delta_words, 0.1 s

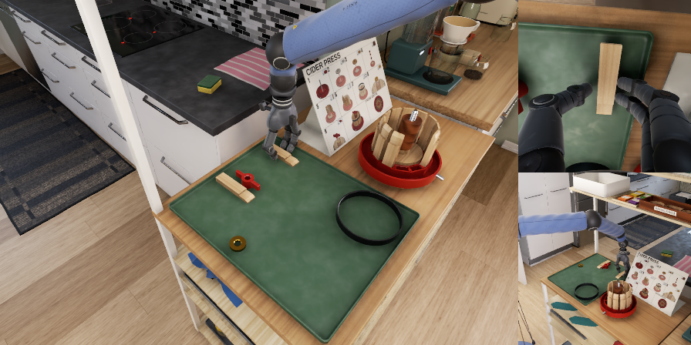R 65 703 838, 1 100 0, 69 -1 73, 40, tips 0 -32 176, 15 31 178, -15 30 178. Base. Camera 736, -1 69 72, 100 1 0

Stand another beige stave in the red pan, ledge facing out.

R right 9 up 3 near 1 tipaway 0 close 1t500500500i500500500m500500500
